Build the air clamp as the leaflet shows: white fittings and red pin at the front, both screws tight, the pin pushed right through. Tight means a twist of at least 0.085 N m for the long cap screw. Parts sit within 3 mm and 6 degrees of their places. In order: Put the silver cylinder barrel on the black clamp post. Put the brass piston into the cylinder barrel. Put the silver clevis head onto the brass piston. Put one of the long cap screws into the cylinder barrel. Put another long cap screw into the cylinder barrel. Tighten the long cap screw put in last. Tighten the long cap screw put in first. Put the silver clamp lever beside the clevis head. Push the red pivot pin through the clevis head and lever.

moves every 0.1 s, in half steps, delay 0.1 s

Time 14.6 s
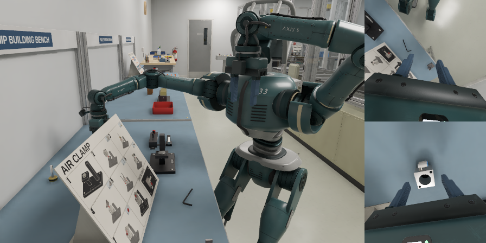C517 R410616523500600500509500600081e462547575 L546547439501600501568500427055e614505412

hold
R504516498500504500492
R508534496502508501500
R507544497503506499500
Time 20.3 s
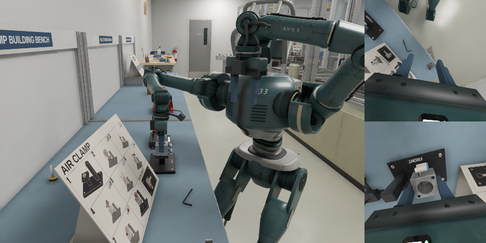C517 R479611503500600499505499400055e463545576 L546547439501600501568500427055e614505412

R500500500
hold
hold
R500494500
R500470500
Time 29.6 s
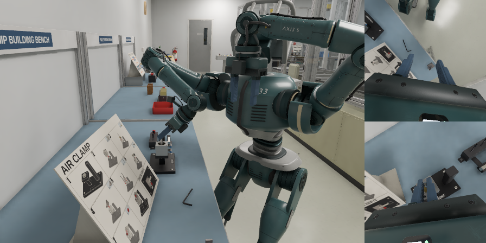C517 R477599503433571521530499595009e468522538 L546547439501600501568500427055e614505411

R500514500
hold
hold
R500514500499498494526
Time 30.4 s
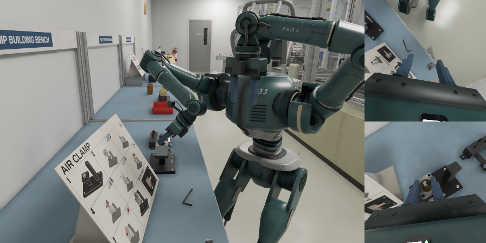C517 R477603503433571521529500596031e468524536 L545547439501600501568500427055e614505411

hold
R500496500
R500476500
R500450500
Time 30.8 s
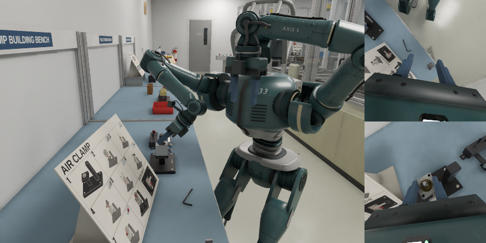C517 R478602503433571520529500596035e468524536 L546547439501600501568500427055e614505411

R500412500e521448548
R502390501e540422558
R502422501e535440541
R500470500e517476514
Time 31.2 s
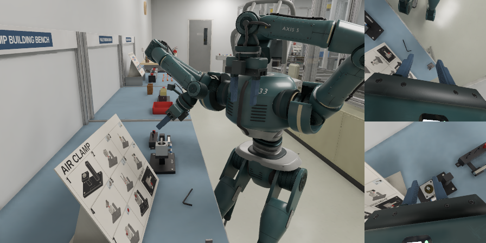C517 R478583503433571520529501596035e472513545 L546547439501600501568500427055e614505411

hold
hold
hold
hold
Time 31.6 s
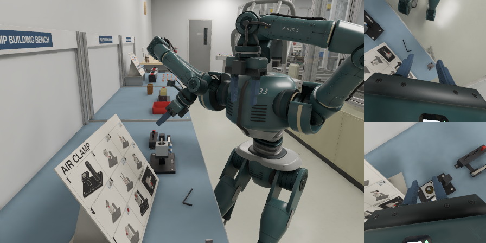C517 R478582503433571520529500596035e474510547 L546547439501600501568500427055e614505411

B499499496
B497498486
B493496471
B489494457
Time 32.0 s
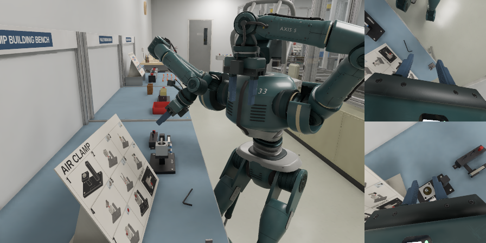C517 R477582507434571522532500595035e475510549 L544547441501600501566500425055e612505412

R501500503 B485492444
B483491435
B481491429
B481491426
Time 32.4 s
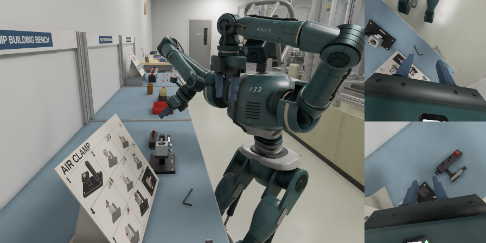C517 R480582532438571533547500588035e483510572 L534547456501600501553500415055e598505415

B481491427
B483491433
B485492441
B488494453
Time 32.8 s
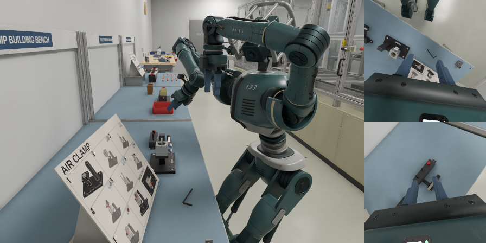C517 R488582561446572545564500577035e500510600 L525547476501600500534500406055e579505422

B492496466
B496497482
hold
hold
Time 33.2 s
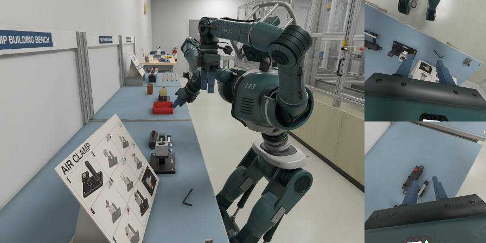C517 R493582573450571549571500571035e511510613 L523547484501600500526500403055e570505428

hold
hold
hold
L497526457500502500503
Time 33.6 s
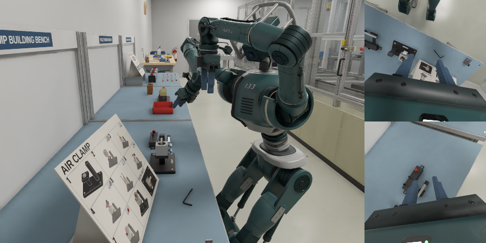C517 R493582572450571549571500571035e510510612 L523547484501600500526500403055e570505427

L496554413500504500500
L496568391500504500500
L495566393500504500500e542560441
L496564396500506500500
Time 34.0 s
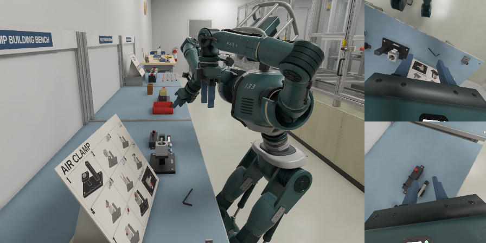C517 R493582572450571549571500571035e510510613 L522558467501600501524500403058e574514418

L496564396499506502500
L496566396497504501500
L496566396497504501500
L493564396500504500500e538550475
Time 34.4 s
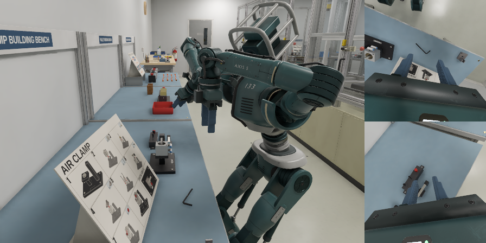C517 R493582572450571549571500571035e510510613 L521572445501600500520500402058e583528407

L494564395500504500500e537544481
L494564395497504501500e532540485
L494564395499506502500
L494566395499506502500
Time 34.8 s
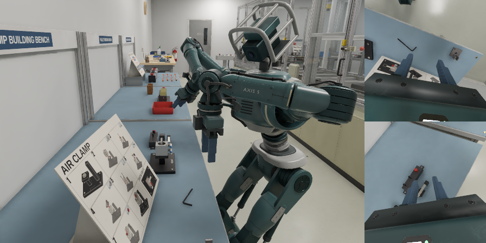C517 R493582573450571549571500571035e510510613 L520586423501600500517500401058e591538403

L494566395499504502500
L494564395497504501500
L493564396497504501500
L493564396499504502500e491512499
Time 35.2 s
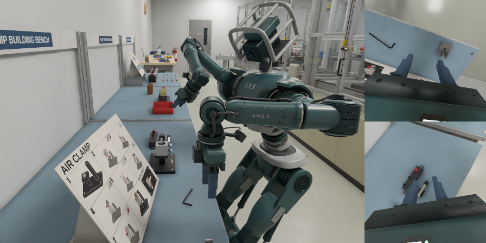C517 R493582573450571549571500571035e510510613 L519600400501600500513500401058e594545401

L493564403499504502500e483506500
L493564425499504502500e481518499
L494562452
L496538478
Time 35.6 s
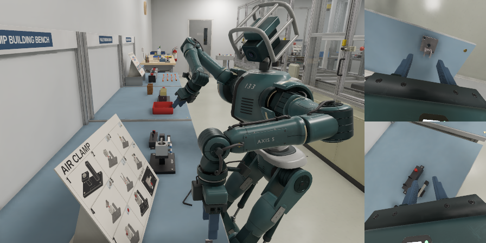C517 R493582573450571549571500571035e510510613 L519614382501600501510500401058e591548401

L497512493
hold
hold
R500500500500500500495 L499516504499500502491
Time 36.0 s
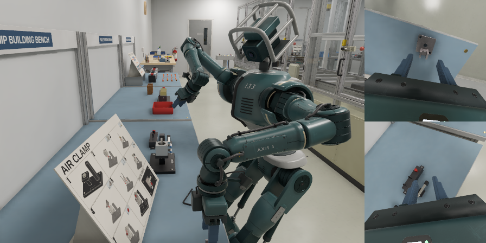C517 R493582573450571549571500571035e510510613 L518617381500600500510500401058e589550401

L500532510
L502540508
L501536503
L498528499
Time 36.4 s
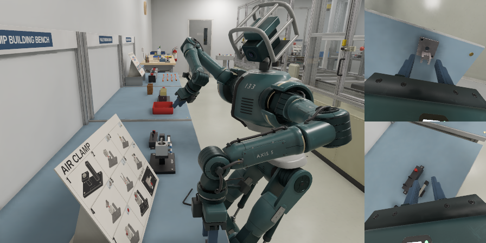C517 R493582573450571549571500571030e510510613 L519623382499600500510500401049e590551401

L498520499
L500510500
hold
hold
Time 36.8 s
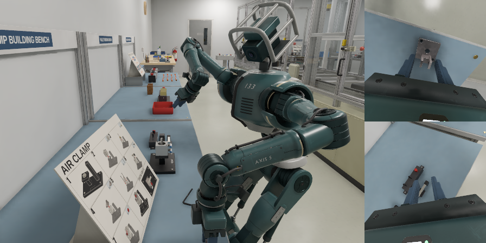C517 R493582573450571549571500571030e510510613 L518627382500600500510500400049e589552401

hold
L500500500500500500460
L500500500500500500460
L500500500500500500460
L500500500500500500465
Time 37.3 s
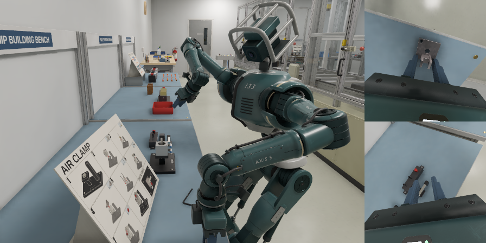C517 R493582573450571549571500571030e510510613 L518627382499600500510500400031e589552401

hold
hold
L499484502500504500500
L499458504500508500500
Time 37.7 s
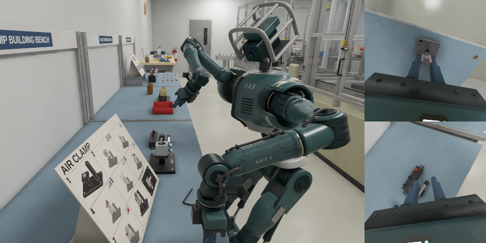C517 R493582573450571549571500571030e510510613 L519627382500600500510500400023e589552401

L492438526500518500500
L481432560500530500500
L471440589498538499500e488474504
L466456607498540499500e472474505
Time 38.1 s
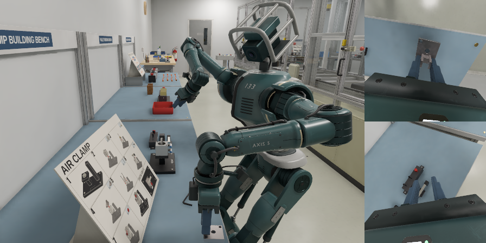C517 R493582573450571549571500571030e510510613 L516614390499600500493499400023e590550401

L463466615501540498500e466474508
L462470617501540498500
L463468615501542498500
L464468618500542500500
